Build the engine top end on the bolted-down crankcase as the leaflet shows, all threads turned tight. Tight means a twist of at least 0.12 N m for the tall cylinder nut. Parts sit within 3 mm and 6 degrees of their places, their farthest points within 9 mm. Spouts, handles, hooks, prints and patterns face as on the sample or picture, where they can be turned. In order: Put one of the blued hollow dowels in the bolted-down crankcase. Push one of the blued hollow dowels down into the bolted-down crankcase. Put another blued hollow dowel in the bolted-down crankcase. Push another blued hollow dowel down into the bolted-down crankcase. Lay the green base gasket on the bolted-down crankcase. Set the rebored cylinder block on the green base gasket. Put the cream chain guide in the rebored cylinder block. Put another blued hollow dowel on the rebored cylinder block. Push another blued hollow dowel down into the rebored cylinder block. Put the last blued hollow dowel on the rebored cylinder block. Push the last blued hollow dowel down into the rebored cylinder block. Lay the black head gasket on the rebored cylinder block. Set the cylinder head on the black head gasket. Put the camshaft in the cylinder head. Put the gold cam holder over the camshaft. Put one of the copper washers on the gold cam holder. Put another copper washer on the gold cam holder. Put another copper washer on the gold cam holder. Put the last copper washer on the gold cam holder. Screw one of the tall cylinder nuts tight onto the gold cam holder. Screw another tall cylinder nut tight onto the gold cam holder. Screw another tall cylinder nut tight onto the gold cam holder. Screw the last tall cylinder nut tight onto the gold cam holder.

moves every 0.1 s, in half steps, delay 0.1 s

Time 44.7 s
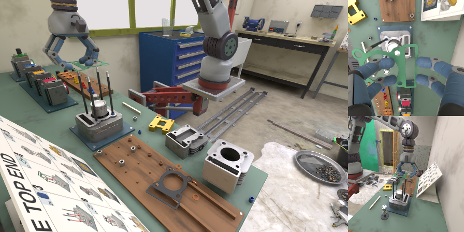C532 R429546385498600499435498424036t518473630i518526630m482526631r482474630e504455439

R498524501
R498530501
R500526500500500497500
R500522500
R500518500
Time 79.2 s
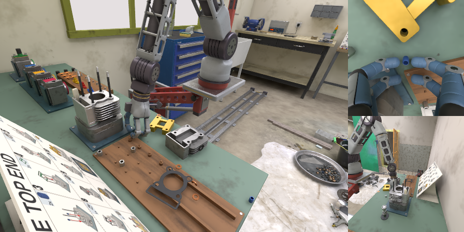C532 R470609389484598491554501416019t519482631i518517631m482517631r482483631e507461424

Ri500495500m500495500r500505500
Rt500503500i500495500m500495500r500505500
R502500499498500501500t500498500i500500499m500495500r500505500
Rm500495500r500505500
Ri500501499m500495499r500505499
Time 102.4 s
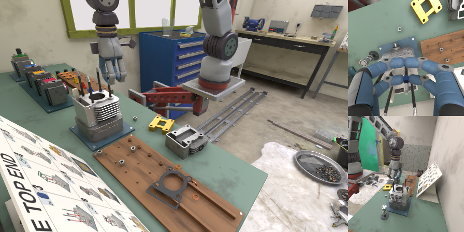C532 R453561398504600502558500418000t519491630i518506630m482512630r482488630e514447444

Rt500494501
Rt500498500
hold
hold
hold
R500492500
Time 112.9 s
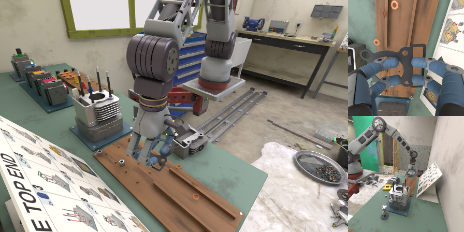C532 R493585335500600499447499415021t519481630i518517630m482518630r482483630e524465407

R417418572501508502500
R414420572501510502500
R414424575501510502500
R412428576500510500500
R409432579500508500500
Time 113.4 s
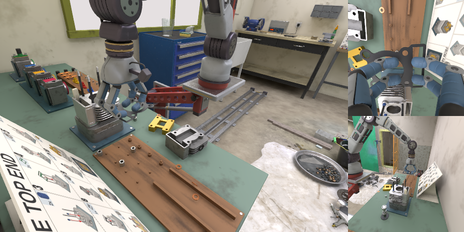C532 R472563353499600499441499419021t519481630i518517630m482518630r482483630e519455424

R405438580500508500500
R405448582501508502500
R403460584501508502500
R406474584501506502500
R412486576500504500500
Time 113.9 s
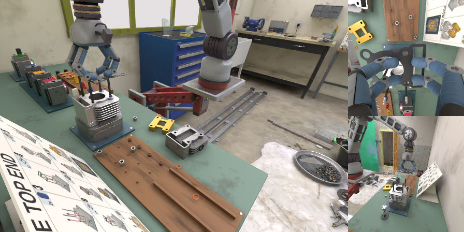C532 R449548373499600499435498424021t519481630i518517630m482518630r482483630e512451436

R433498557500504500500
R455502536
R480502516
R492500506
R500500500501500502500
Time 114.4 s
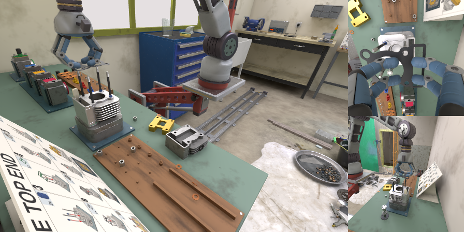C532 R432546388499600498433498426021t519481630i518517630m482518630r482483630e505453441

hold
hold
R502510499
R502522499
R502528499502498499500
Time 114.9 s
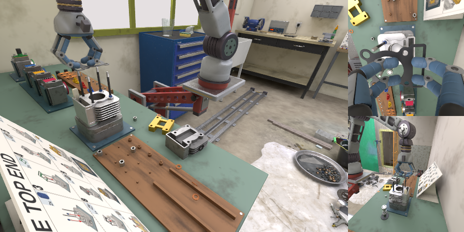C532 R432546388498600499433498426021t519481630i518517630m482518630r482483630e506453441

R500526500
R502522499
R500518500
R500514500
R500514500
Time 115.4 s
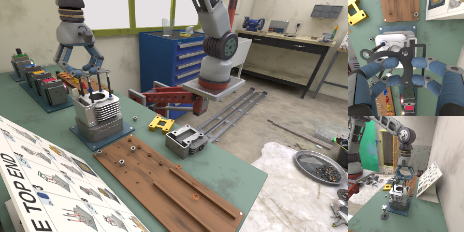C532 R432552388499600500433499425021t519481630i518517630m482518630r482483630e504454439

R500512500
R500510500
hold
hold
hold
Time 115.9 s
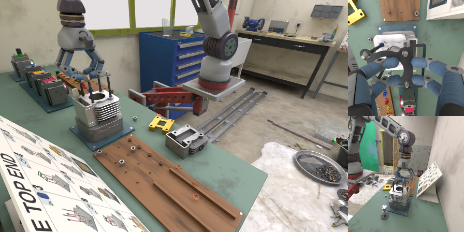C532 R432555388499600499433499425021t519481630i518517630m482518630r482483630e503455439

R500514500
R500530500498500501500
R500546500
R500548500
R500542500
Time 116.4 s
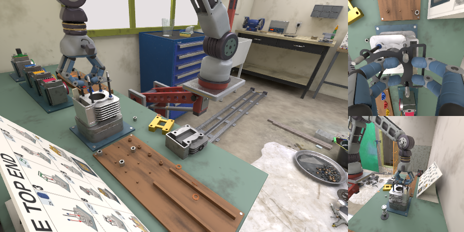C532 R432560388498600499433498425021t519481630i518517630m482518630r482483630e502456438

R500532500
R500524500
R500526500
R500530500
R500536500
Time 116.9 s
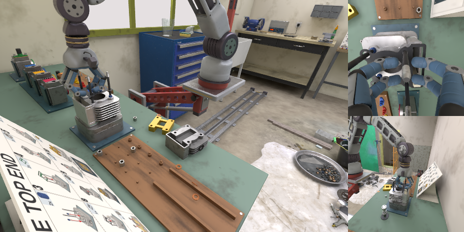C532 R432568388498600499433498425021t519481630i518517630m482518630r482483630e500459436

R500532500
R501522502
R500510500
hold
hold
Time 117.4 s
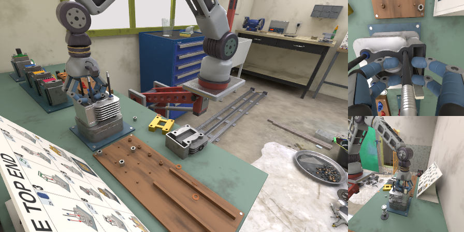C532 R432575388498600499433498425021t519481630i518517630m482518630r482483630e498461435

R500500500
hold
R500498500i500497499m500496499r500503499
R500496500t500499500i500501499m500500499r500499500
R500494500t500496500i500505500m500505500r500495500
Rt500495501i500507500m500506500r500493500
Rt500495501m500506501r500493501
Rt500498500r500496500
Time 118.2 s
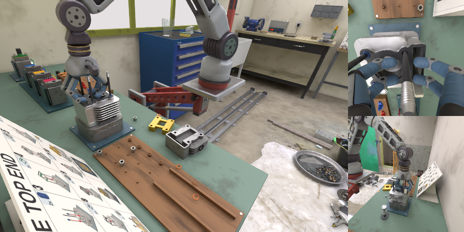C532 R432574388498600499433498425027t519478630i518521630m482521630r482479630e498461435

Rr500499500
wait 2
R500488500
R500470500
R500442500
R500420500
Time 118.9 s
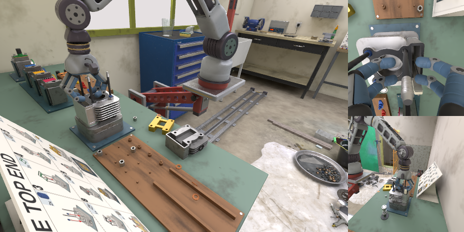C532 R432571388498600499433498425033t519476630i518524630m482524631r482476630e499460436

R500398500
R502392499
R517408499500494500500
R539436497500486500500t500499500i500502500m500502499r500499500
R579468495500474500500t500495500i500505500m500505499r500495500
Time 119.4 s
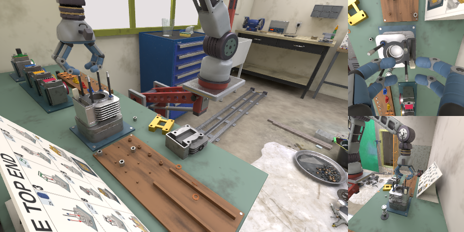C532 R433549388498600499434498425033t519476630i518524630m482524631r482476630e506453440

R610494493503464500500t500492501i500508501m500508501r500492501
R627518492501452502500t500489506i500510506m500511506r500489506
R628538489501444502500t500489511i500512511m500512511r500488511
R625554492500438500500t500489514i500512514m500508512r500488514
R619566488503436500500t500489511i500511511m500511511r500489511
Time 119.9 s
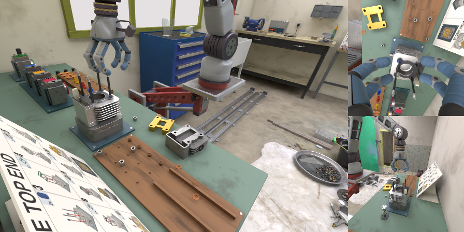C532 R458548386497600498463497407055t519464636i518535636m482536636r482464636e522443445

R614574488503432500500t500489506i500510506m500511507r500490506
R610582486503430500500t500489502i500510502m500512503r500490502
R606586488500432500500t500489500i500511500m500511501r500489500
R605588487500434500500t500489500i500512500m500511500r500488500
R605586487501438502500t500489500i500512500m500512500r500488500
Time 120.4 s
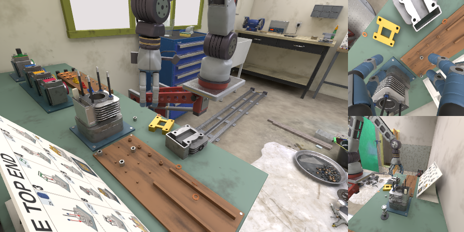C532 R487567383497600499521499402090t519447647i518552647m482552647r482448647e531441441

R607584486501442502500t500489500i500512500m500512500r500488500
R605578487500450500500t500488500i500511500m500512500r500489500
R600568486500460500500t500489500i500510500m500511500r500490500
R578548491500472500500t500494500
R552530494500484500500i500503500r500497500
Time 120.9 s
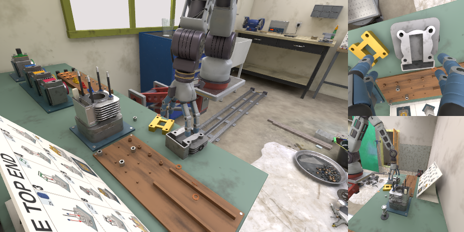C532 R511585380497600498561500420123t519430647i518569647m482569647r482431647e536445429

R524514498
hold
hold
hold
R500514500
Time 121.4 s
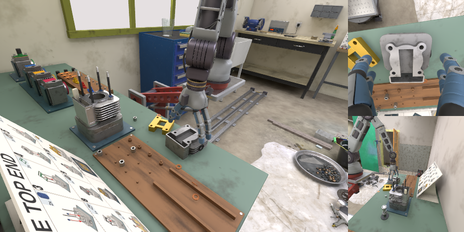C532 R520591379497600498568501427126t519426647i518574647m482574647r482426647e539447426

R502532499500498500500
R502544499
R500542500
R500536500
R500530500t500502500i500498500m500498500r500502500
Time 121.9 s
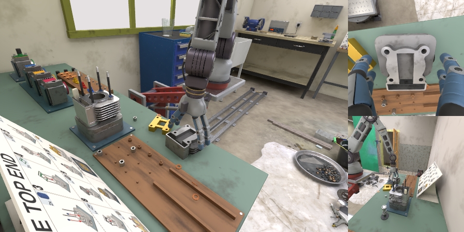C532 R520598379497600498569501427126t519426647i518574647m482574647r482426647e537451420

R500518500502500496500t500505500i500495500m500494500r500505500
R499508498505500493500t500508500i500492500m500491500r500508500
R499500498505500493500t500510499i500490499m500490499r500510499
Rt500509499i500490499m500491499r500510499
Rt500506501i500492502m500493502r500509502
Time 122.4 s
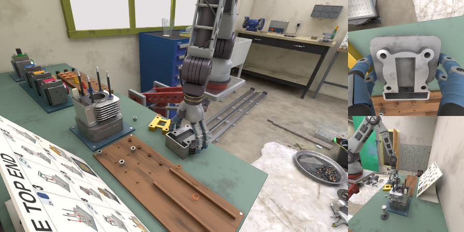C532 R520602379500600500569500427117t519433647i518566647m482566647r482433647e535454416

Rt500517505i500470505m500470505r500531505
Rt500533504i500448500m500448500r500552500
Rt500538502i500442496m500442496r500559496
hold
hold
R500488500r500558496
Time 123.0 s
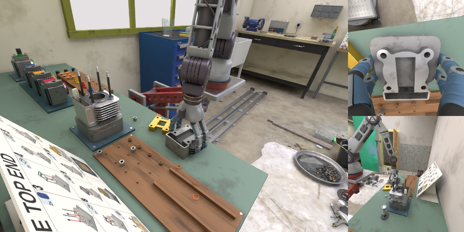C532 R520602379501600501569500427112t519435648i518564647m482564648r482435647e534454416

R500474500
R494454499
R487434500
R466412499
R446388500500498500500
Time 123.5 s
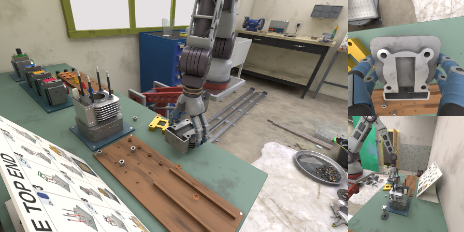C532 R519594379501600501569500427112t519435648i518564647m482564648r482436647e536450421

R426378501
R420380503500496500500
R413388504500496500500
R410390503500496500500
R406394504501496502500
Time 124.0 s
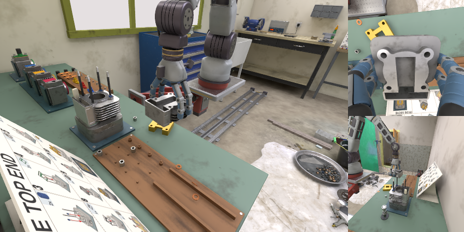C532 R500567380501600500571499429112t519435648i518564647m482564648r482436647e535441438

R404398506501494502500
R401402508
R398408511500496500500
R392416516498496501500
R388426521498496501500
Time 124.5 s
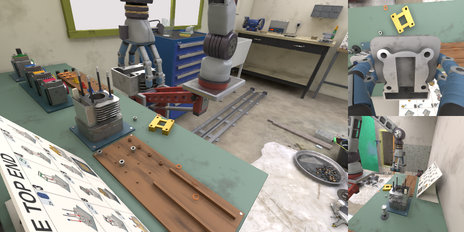C532 R475545381501600501574499432112t519435648i518564647m482564648r482436647e531440445

R383446530501496502500
R379466539501496502500
R383488543
R395496542500498500500
R423500532
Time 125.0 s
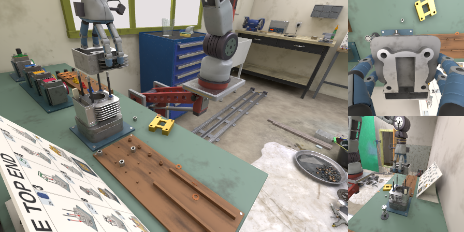C532 R446537390501600500576499435112t519435648i518564647m482564648r482436647e518444446

R450498520
R479494509
hold
hold
hold
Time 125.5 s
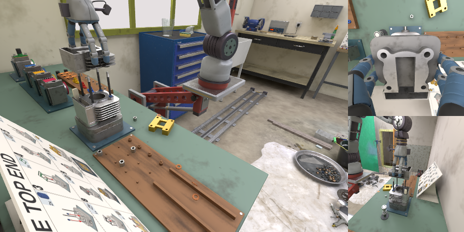C532 R437538394501600500576499435112t519435648i518564647m482564648r482436647e511448445

hold
R500502500
R500512500
R500516500
R500510500
R500506500
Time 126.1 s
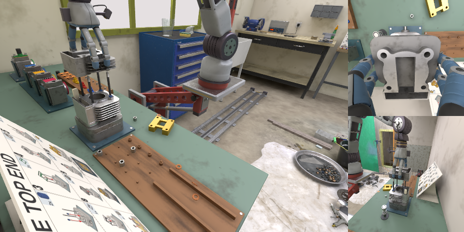C532 R437541394501600500576499435112t519435648i518564647m482564648r482436647e510448445

R501504502
R501502502
R500500500
hold
R500494500
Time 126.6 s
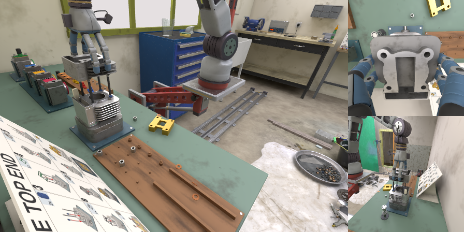C532 R437544394501600500576499435112t519435648i518564647m482564648r482436647e510449444

hold
hold
R500506500
R500522500
R501540502
R501546502
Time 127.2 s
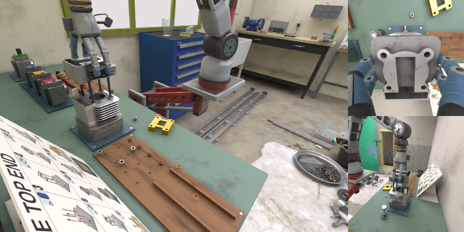C532 R437547394501600501576499435112t519435648i518564647m482564648r482436647e509450444

R500552500
R500548500
R500540500
R501530502
R500522500500500503500
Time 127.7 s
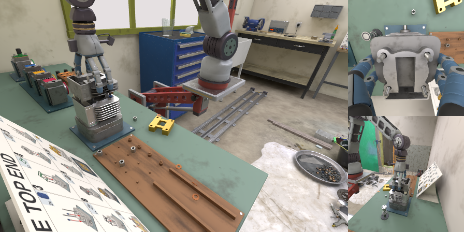C532 R437560394501600500576499435112t519435648i518564647m482564648r482436647e505453441

R501516502
R500514500498500501500
R500516500498500501500
hold
hold
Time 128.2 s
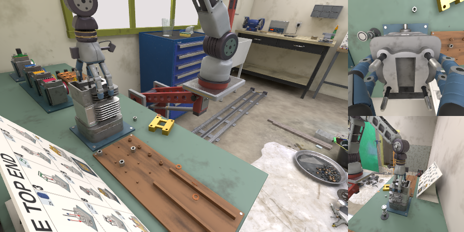C532 R437565394500600500576500435112t519435648i518564647m482564648r482436647e504454440

R500512500t500527502i500456500m500456500r500545500
R500502500t500509502i500485503m500485503r500515503
Rt500499500i500500501m500501500r500499500
R500502500498500501500i500501500
hold
Rt500500501i500500501m500500501r500500501
Rt500498501i500502501m500502501r500498501
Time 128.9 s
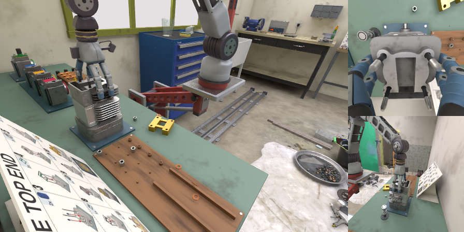C532 R437565394500600499576500435118t519433647i518567647m482566647r482433647e504454441

Rt500493499i500506500m500506500r500494500
Rt500493498
Rt500495499i500504499m500504499r500496499
Rt499499500
R500490500m500501499
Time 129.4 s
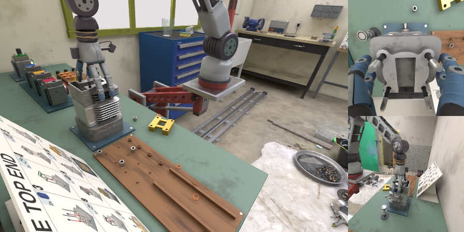C532 R437565394499600499576500435126t519426646i518573647m482573647r482427647e504454441

R500476500i500501500r500499500
R500450500500502500500
R498422501499506498500m500501500
R490406513496520498500t500503500i500496500m500496500r500504500
R475412533491538495500t500507500i500493500m500493500r500508500
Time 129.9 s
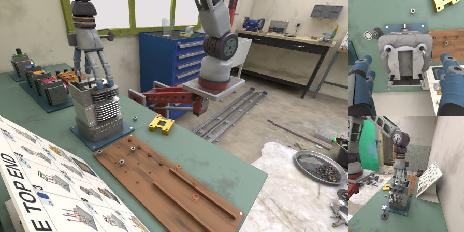C532 R437554394500600498574499433126t518426647i518574647m482574646r482426647e507451443

R458436557488558492500t500510500i500490500m500490500r500510500
R444466577484572487500t500510500i500490500m500490500r500510500
R440502585483582483500t500509500i500489500m500489500r500510500
R444532587482588478500t500506500i500490500m500489500r500511500
R455558578484592474500t500505500i500490500m500489500r500511500
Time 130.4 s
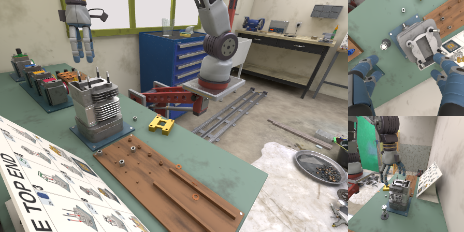C532 R425544410505599485525484405103t518440647i518559647m482559647r482441647e505449453

R466574569485592471500t500505500i500490500m500489500r500511500
R477586557488590469500t500506499i500490499m500488497r500511498
R486594550488588466500t500507499i500489496m500488493r500511494
R491600543490586462500t500508500i500489492m500489489r500511490
R494606541490584459500t500509499i500489488m500490487r500511487
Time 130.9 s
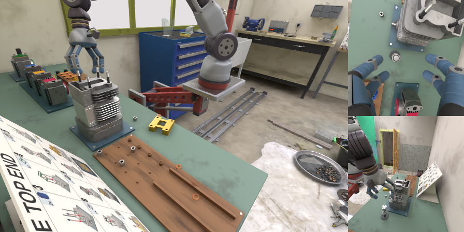C532 R419564424512593466446478419077t518450646i518543645m482540642r482459643e492455463

R496608537491576461500t500509495i500490487m500490490r500510489
R499606534494566464500t500509491i500491491m500496494r500504493
R500590526497548471500t500509488i500497495m500497498r500503497
R499566518498530481500t500509488i500497498m500498499r500503499
R500538510498516491500t500509493i500499500m500499500r500501500
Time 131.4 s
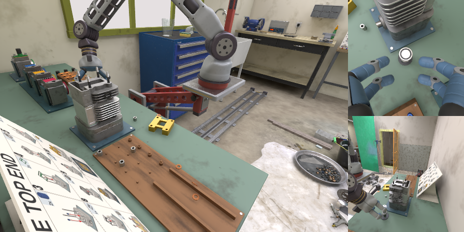C532 R419588432517587453407499463049t518464636i518530631m482530631r482469631e478468469

Rt500507501i500490497m500491497r500509497
Rt500495505i500499500m500499500r500501500
Rt500497499
Rt500501496
R502502499t500502497i500499500m500499500r500501500
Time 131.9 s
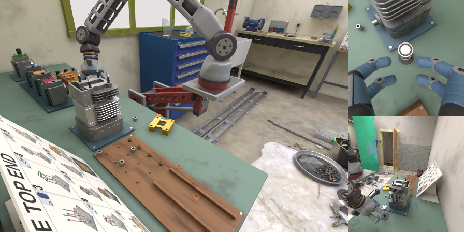C532 R419591433517586452406500467044t518467634i518527630m482527630r482473630e475471470

R504512492t500508497i500487495m500487495r500513495
R506524485t500499499i500501500m500501500r500499500
R506532479t500501499r500497501
R506534479
R508532481t500501500
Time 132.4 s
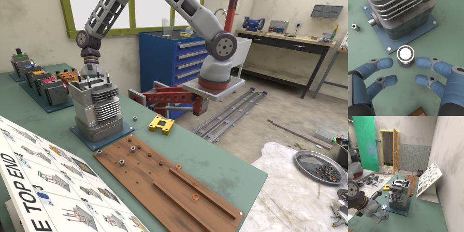C532 R420596430517586452406500467039t518471630i518526630m482526630r482474630e474473469

R507526484499500498500t500503500i500498500m500498500r500502500
R502514490496500498500t500506500i500496500m500495500r500505500
R499506496493500498500t500506500
Ri500496500m500496500r500505500
Ri500496500m500496500r500505500
